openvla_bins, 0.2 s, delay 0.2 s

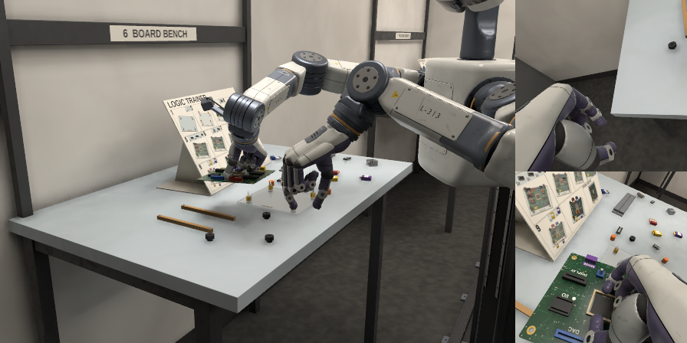R -59 11 1196, -32 86 39, 44 -23 87, 19, tips 17 23 107, 17 69 108, 6 45 63, -10 43 56, -22 41 51. L 83 52 827, 1 96 27, 100 -1 3, 13, tips 15 -27 124, 15 -67 126, 7 -43 74, -10 -41 66, -22 -39 59. Base. Camera 433, 0 -96 -27

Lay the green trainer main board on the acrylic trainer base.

135 127 130 129 156 136 10 128 128 128 128 128 128 128 128 128 128 128 128 128 128 128 128 128 128 128 128 128 34 128 128 128 128 128 128 128 128 128 128 128 128 128 128 128 128 128 128
